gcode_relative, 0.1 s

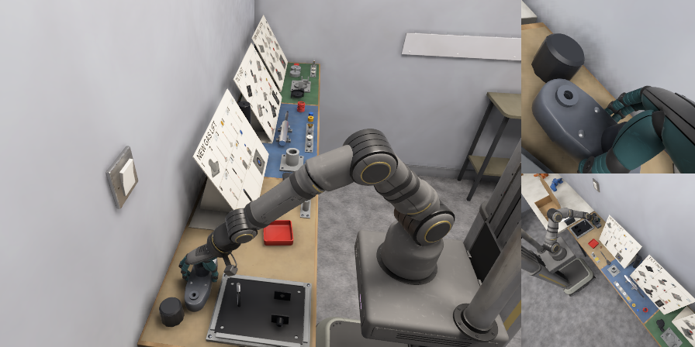R 579 109 29, 0 0 -100, 100 -1 0, 57, tips 13 5 105, 20 74 105, 5 74 105. Base. Camera 354 669 807, 10 -79 -61, -99 -14 1

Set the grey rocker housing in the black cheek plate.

G91 G1 X0.0 Y0.0 Z0.0 A0.0 B0.0 C0.0 S37.8
M100 (thumb) 1.2 21.4 -3.6
M100 (index) -0.6 -10.7 -1.1
M100 (middle) 0.1 -10.4 -1.2
